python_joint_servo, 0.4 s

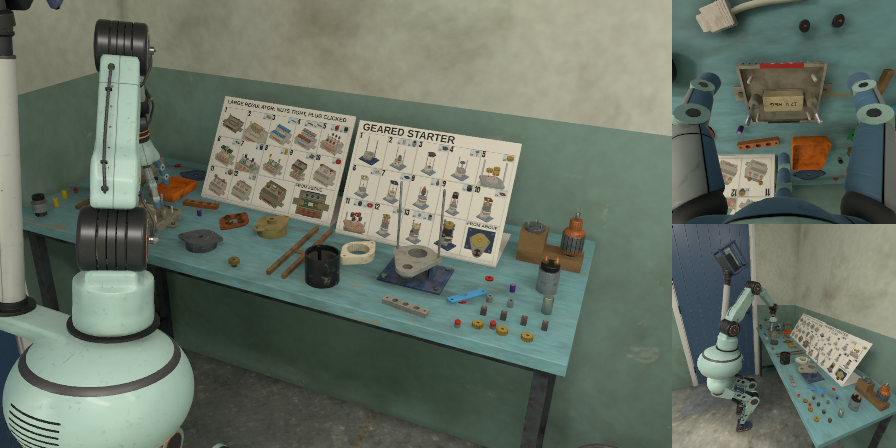R joints -38 24 96 -10 49 -16, 402 312 86, 5 2 -100, 51 86 4, 142, tips 0 -82 146, 71 41 147, -71 41 147. Torso joints 181. Base. Camera -833 -809 783, 82 38 -44, 43 -91 1
arm.servo_j([-0.656, 0.414, 1.677, -0.171, 0.857, -0.275])
arm.gripper.move(0.142)
arm.move_thumb(0.000, -0.082, 0.146)
arm.move_index(0.071, 0.041, 0.147)
arm.move_middle(-0.071, 0.041, 0.147)
torso.move(0.181)
base.move(0.000, 0.000, 0.000)

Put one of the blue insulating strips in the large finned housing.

arm.servo_j([-0.686, 0.420, 1.582, -0.167, 0.948, -0.252])
arm.gripper.move(0.124)
arm.move_thumb(0.000, -0.069, 0.146)
arm.move_index(0.060, 0.035, 0.147)
arm.move_middle(-0.060, 0.035, 0.147)
